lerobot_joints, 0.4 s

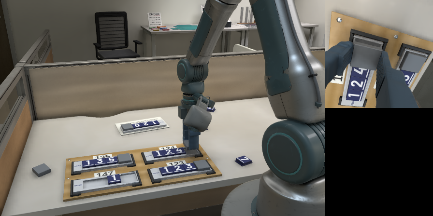R joints -3 22 127 2 37 -78, 417 28 49, -11 1 -99, -98 17 11, 43. Torso joints 60. Base. Camera -323 473 532, 84 -38 -38, -41 -91 0
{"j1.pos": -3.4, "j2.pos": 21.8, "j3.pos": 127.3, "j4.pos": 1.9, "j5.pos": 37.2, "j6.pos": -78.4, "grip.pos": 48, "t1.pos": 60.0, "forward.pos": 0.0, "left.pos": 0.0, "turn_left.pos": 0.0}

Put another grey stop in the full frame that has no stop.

{"j1.pos": -3.4, "j2.pos": 22.9, "j3.pos": 127.4, "j4.pos": 2.0, "j5.pos": 36.0, "j6.pos": -78.4, "grip.pos": 39, "t1.pos": 60.0, "forward.pos": 0.0, "left.pos": -0.2, "turn_left.pos": 0.0}
